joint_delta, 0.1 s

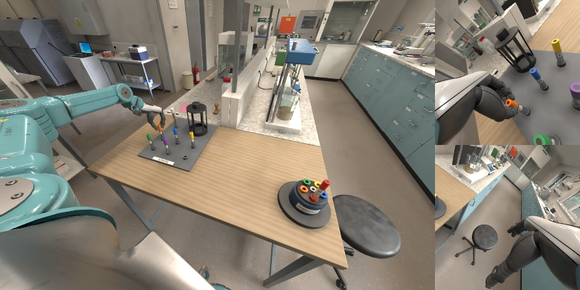R joints 22 105 6 115 96 -70 28, 415 -419 315, 0 0 -100, 100 0 0, 96, tips 15 -12 123, 21 106 124, 4 106 125. L joints 82 85 -87 69 107 -46 -23, 464 628 98, -1 0 -100, -100 0 1, 14, tips 15 -32 124, 24 -60 126, 6 -61 126. Torso joints 351. Base. Head 34 42. Camera 123 47 515, 62 42 -67, 56 -83 0

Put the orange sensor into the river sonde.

R499500500500500500500500 L498499499499502503499491t500496500i500506500m500505500 E500500
